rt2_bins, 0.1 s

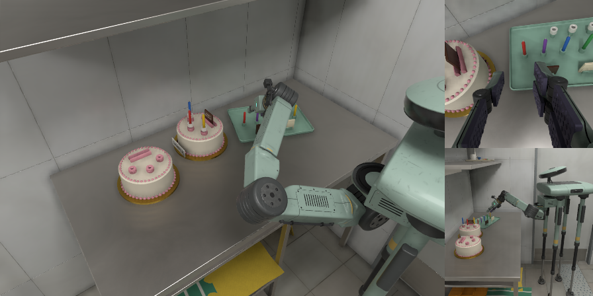R 712 -140 197, 61 -40 -68, -63 -77 -12, 38. Base. Camera 174 712 897, 48 -57 -67, -77 -64 0

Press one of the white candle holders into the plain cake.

0 136 113 122 127 132 135 174 128 128 128
